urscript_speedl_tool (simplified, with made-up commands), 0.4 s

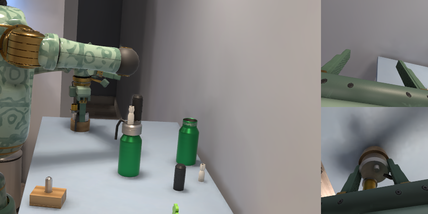R -251 546 1883, 1 100 1, 31 1 -95, 58. L -144 419 2100, 97 19 17, 17 1 -99, 106. Base. Camera 1457, 2 25 97, 100 -9 0

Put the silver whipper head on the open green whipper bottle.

right: speedl(in_tool([-0.002, 0.000, -0.075, 0.00, 0.00, 0.00]), a=5)
right: rq_move(145)
left: speedl(in_tool([0.000, 0.000, 0.000, 0.00, 0.00, 0.00]), a=5)
left: rq_move(9)
set_base([0.000, 0.000, 0.000])
